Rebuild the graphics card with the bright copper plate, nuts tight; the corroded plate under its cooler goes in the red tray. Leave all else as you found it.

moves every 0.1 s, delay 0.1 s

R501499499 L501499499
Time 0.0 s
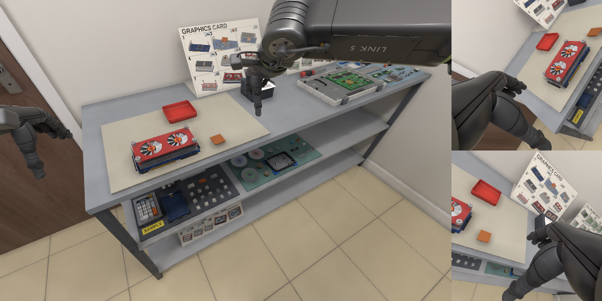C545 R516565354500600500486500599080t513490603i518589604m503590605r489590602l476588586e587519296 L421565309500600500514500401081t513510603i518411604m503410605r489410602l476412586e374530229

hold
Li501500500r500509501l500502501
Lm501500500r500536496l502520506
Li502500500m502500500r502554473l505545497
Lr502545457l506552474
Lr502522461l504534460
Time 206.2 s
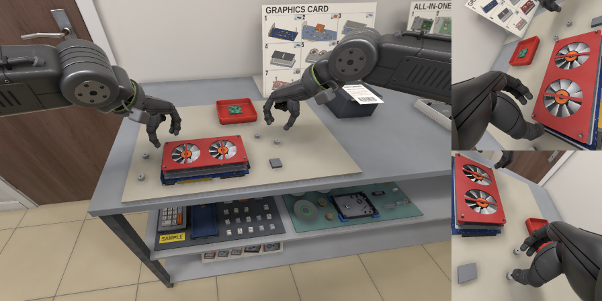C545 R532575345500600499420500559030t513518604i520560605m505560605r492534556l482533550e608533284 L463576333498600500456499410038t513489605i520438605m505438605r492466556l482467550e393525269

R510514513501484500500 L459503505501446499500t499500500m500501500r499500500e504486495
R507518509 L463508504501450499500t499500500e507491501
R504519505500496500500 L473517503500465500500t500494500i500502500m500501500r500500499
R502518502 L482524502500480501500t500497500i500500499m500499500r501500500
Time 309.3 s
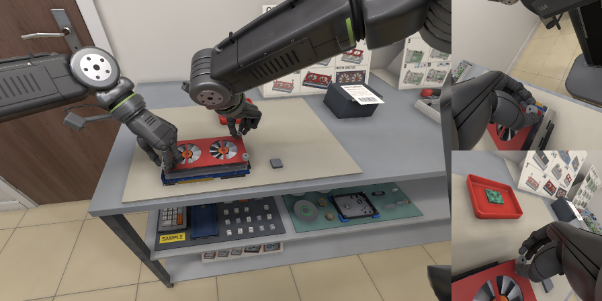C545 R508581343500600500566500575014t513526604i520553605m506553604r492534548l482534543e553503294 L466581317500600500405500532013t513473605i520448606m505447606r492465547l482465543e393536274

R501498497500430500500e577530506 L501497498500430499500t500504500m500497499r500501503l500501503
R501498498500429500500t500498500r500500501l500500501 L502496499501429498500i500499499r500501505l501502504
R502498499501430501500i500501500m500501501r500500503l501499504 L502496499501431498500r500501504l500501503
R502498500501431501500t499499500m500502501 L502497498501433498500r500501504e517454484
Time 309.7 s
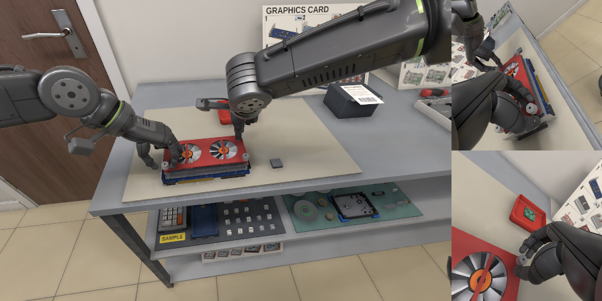C545 R507581343500600499510501599019t513523604i520555605m506555604r492534548l482534543e574509295 L465581317498600499405498470023t513478605i520443606m505443605r492465551l482466546e388527263

R501498500501432502500 L501498497501433499500r500500502l500500501e519468498
R501498501501431502500i500501501r499501503e537551507 L501498499502431499500l500500501
R501499501501430502500l500500501 L501498501502429500500r500500501l501501502
R502500502500428502500r500500503l500500501 L502498502503427500500l500500501
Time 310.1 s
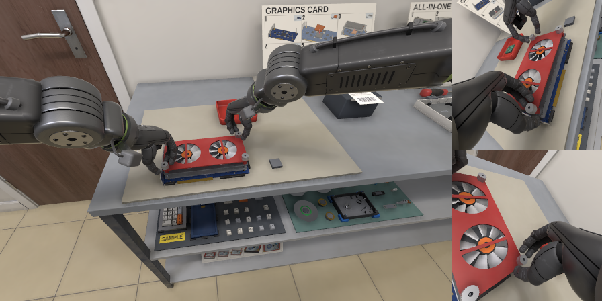C545 R507581342502600499431502572021t513522604i520556605m506556605r492534552l482533547e589521295 L465581316499600497460497409023t513478605i520443605m505443605r492466555l482467548e393515261

R502501501500426503500i500498500r500499503l500500503 L502499501503426501500t500498500m500501500l500500501e569463525
R500500500499425503500t500504500i500494499m500496500r500499502 L501499500502425501500t500494500i500504500m500505500e584457518
R499500498499425503500e462528528 L500499499502426502500e593457509
R498499497499441503500i500494500m500496500e463514522 L499499499502441502500t500494500i500504500m500505500e576470504
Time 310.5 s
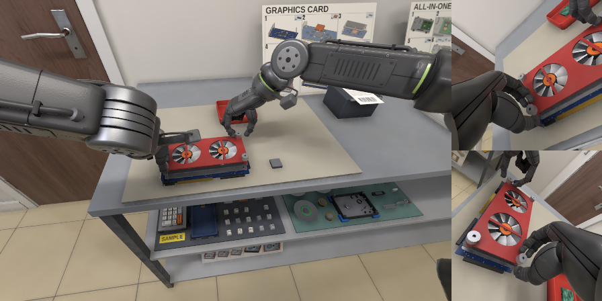C545 R508581343503600500400503500020t513523604i520555605m506556605r492534556l482532550e589537302 L466581316502600498539497408020t513477605i520444605m505444605r492466556l482467550e412503268

R498499497498464503500t500503500i499500500m500495500 L499498499502464502500t500494500i500504500m500505500
R499499498t500503500m500501500e486498506 Lt500496500i500504500m500505500
Rt500503500i500502500e494497502 Lt500500499i500504500m500506499
Rt500503500 Li500505500m500500499
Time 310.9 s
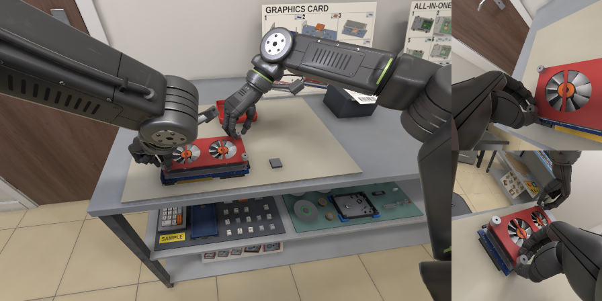C545 R507581343500600500413500451012t513527604i520552605m506552605r491534556l482533550e581540307 L466581316501600500579499438010t512472605i520449605m505450606r492466556l482467550e430495268

Rt500504500 Lt501493499i499501500m500502499
Rt500503499i500498499m500498499 Lt501487497i499502499m500504498r500500499l501500499
Rt501508497i499495498m500495498r500500498l500500498 Lt502484496i499503498m500506498r500500497l501500498
Rt501512496i499493498m499493498l501500498 Lt501487496i499504498
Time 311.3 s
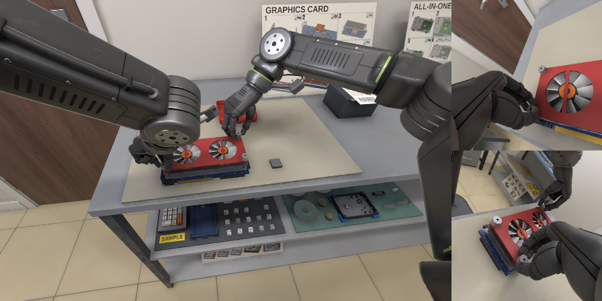C545 R508581343500600499413500450012t513529605i520553605m506554605r491534556l482533550e580539307 L466581317500600500580500439009t512472605i520450606m506450606r492466555l482467550e431495268

R499499499501504500500r500500497 L499500499500505500500l500500498
R499499499501518500500t501511496l501501498 L499500499500518500500t502487496m499507497r500500498l500500498
R499499499500535500500t501512496r500500498l501500498 L499499499500535500500i499505499r500500498
R499499499500551500500t500509497i499498499r500500498l500500498e530484480 L500499499500550500500r500500498l500500498e448514491
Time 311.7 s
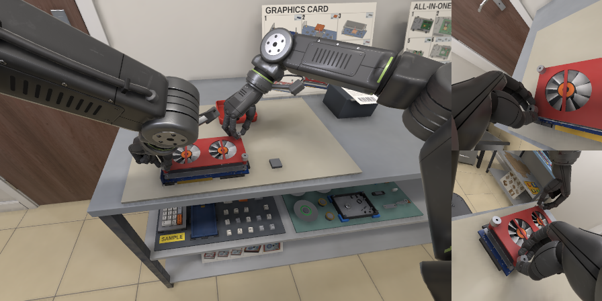C545 R507581343500600500411500455008t513530604i520550604m505551605r492534553l483533548e581539306 L466581316500600500576500435008t512471605i520450605m506451606r492467552l482467547e429495268

R499499499500560500500i499497499r500500498l500500498 L500499499500560500500t501485495i499506498r500500498
R499498499500565501500t500509497i499496499r500500498l500500498e520462474 L500500499500566499500t500484495m500507497r500500498l500499498e423539489
R499498499500567501500t500511496i499495499r500500498 L500499499500568499500i499507497r500500498
R499498499501568502500r500500498l500501498 L500499499501569499500l500499498e430552485
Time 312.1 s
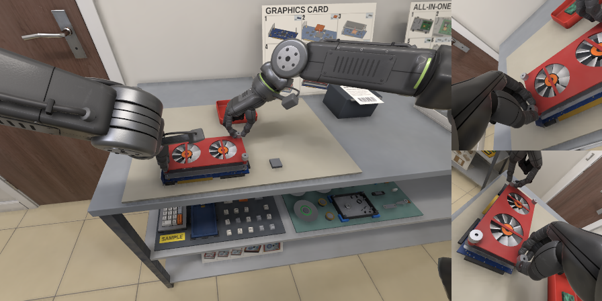C545 R508582343502600500401502515008t513530604i520551605m505551605r492534551l482533545e590532300 L466581317500600499524499403007t513470605i520450605m505451606r492467550l482467545e411501265

R500499499501569502500r500501498e483456486 L499499499501569499500m500509496r499499498
R500498499501569502500e476469496 L499500500502569499500
R500498500501569502500r500501499l500501499 L500500500502568499500e469548500
R500498501502570501500 L500499500502568499500
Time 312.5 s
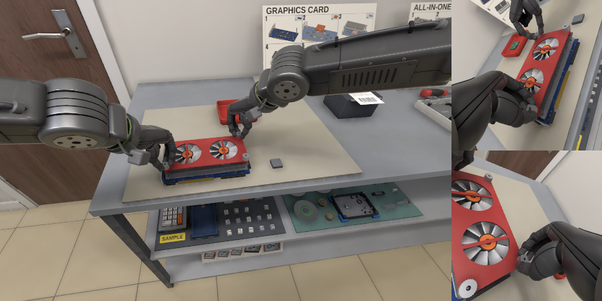C545 R508582342502600498439502579007t512530604i520550605m505551605r492534549l482534544e588517294 L466581316499600498449498414007t512469605i521450605m505449606r492466548l482466543e392516260

R501499501502570500500e444476508 L500499500501569498500
R501499501502570500500i499495498m500495498r500501499e435476506 L501499500500570498500t502485494i498506498r500499500l500499499
R501499501502568499500e429475501 L501500499500569498500
R501499500502564499500e432482499 L502500499499565498500e521521536
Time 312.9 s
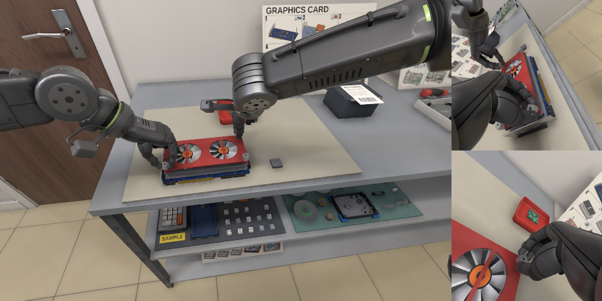C545 R507582343499600498512502599008t513530604i520550605m505550604r492535548l482535543e572509296 L465581317498600500404498472007t513469605i521450605m506449606r491466548l482465543e387531265

R502498499501554499500t500508497i499497499m500498499 L502499498499555498500t500491497i499505498m500507497
R502499499501536499500t500503499i500500501m501500500 L502499498499537499500t500498500i500502500m500502500
Rt500501500i500501500m500501500 Lt500501500i500499500m500499500
Rt501500500i500502500m500502500 Lt500501500m500498500
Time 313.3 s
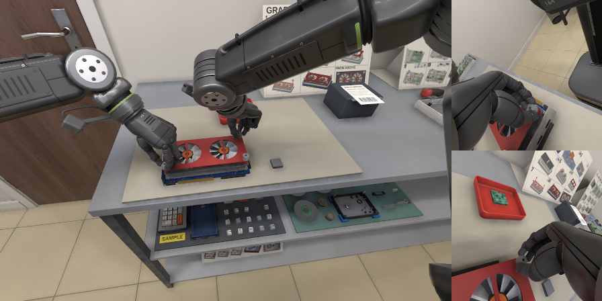C545 R508581343500600500568500574009t512528604i520549605m505550604r492535547l482535543e554504295 L466581317500600500406500534008t513470605i520449605m505449606r491465548l482465542e393536274

R501499498499495500500t500500499i500503500m499503500 L502500498500495501500t500501500i500498500m500497500e499496498
R501499499499473500500t500499499i500504500m500504500e520497497 L501499499500473501500t500502500i500497500m500497500
R501499499499451501500t500498499i500504500 L501499499500451501500t500507499i500493500m500494499r500500502l500501501
R501499498500436501500t500498500e562511497 L501498498500436500500i500495500m500496499r500501504l500502504e479477463
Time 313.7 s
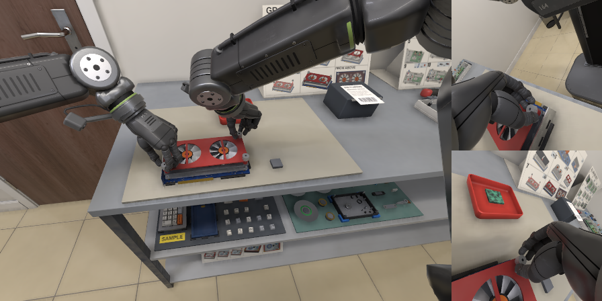C545 R508581343501600500566500576014t513526604i520552605m504553604r492535547l482535543e554504295 L466581317499600500405499531013t513473605i520447605m505447606r491465548l482465542e393536274

R500498497500429501500e576529502 L501497498501430499500t500505499i500498500r500501503l501503504
R500498498500429501500t500498500m500501500r500499502l500500501 L502497498501430498500t500501500r500501505l501501504
R501498499501430501500m500502501r500499503l500499503 L502496499501431498500l500500503
R502498500501431501500t500499501i500501501l501498504 L502497498501432498500m500501500r500500504l500500503e518454485
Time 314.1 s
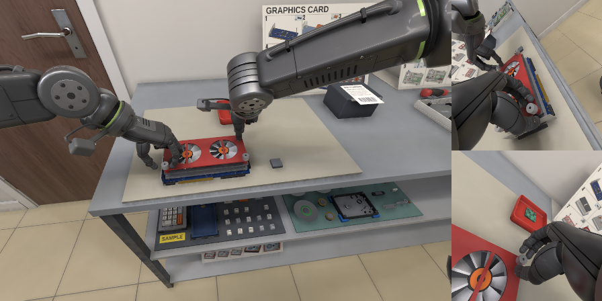C545 R507581343501600498498502600018t512524604i520555605m505555604r492535548l482535543e575510296 L465581317498600499409498459023t513479604i520443605m505443605r492466551l482467546e388526263

R502498500501432502500t500499501r500499505l500499504 L501497498501432499500r500500502e521468499
R501498501501431502500i500501500 L501498499502431499500
R501499502501430503500r500500504l500500503 L501498501503430500500
R501499502501429503500r500500502l500500501 L501498502503429500500l500500501e554466525
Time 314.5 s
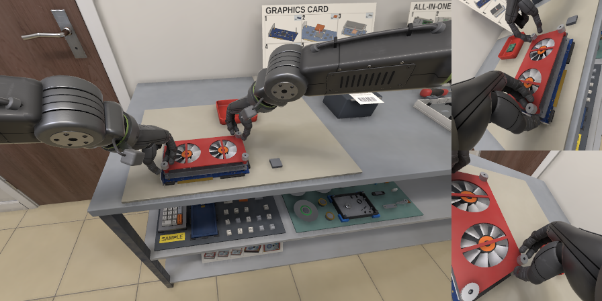C545 R507581342503600498429503571021t512522605i520556606m505556605r492534553l482533547e590521295 L465581316499600497462497408022t513478605i520443605m505443605r492466555l482467549e393514261

R501499501500427503500t500502500i500499500m500499500r500500502l501500502 L501499501503427501500t500498500i500501500m500501500e569462525
R500499500499426503500t500506500i500496500m500495500 L501499500502426501500t500495500i500505500m500505500e584456517
R499500499499425503500 L500500499502426502500t500495500e592460511
R498499498499441504500t500506500i500496500m500495500 L500499499502442502500t500495500i500505500m500505500e576471505
